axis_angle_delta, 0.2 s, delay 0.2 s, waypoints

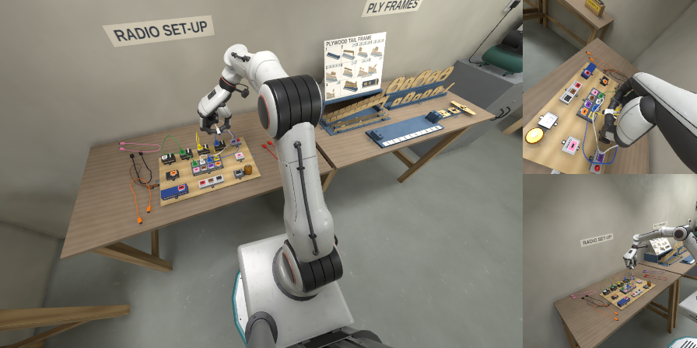R 650 173 189, -2 -2 -100, -9 100 -2, 0, tips 25 53 154, 27 81 155, 9 64 89, -15 61 80, -31 59 72. Base. Camera 13 139 715, 57 -14 -81, -25 -97 0

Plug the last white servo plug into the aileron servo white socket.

position: 3.3 9.3 4.4; rotation: 0.05 -1.00 -0.01 12.1; thumb: 0.3 2.1 -1.2; index: 0.3 -2.0 -1.1; middle: 0.0 -0.1 0.0; ring: 0.0 0.0 0.0; little: 0.1 0.0 0.0
base: 0.0 0.0 0.0
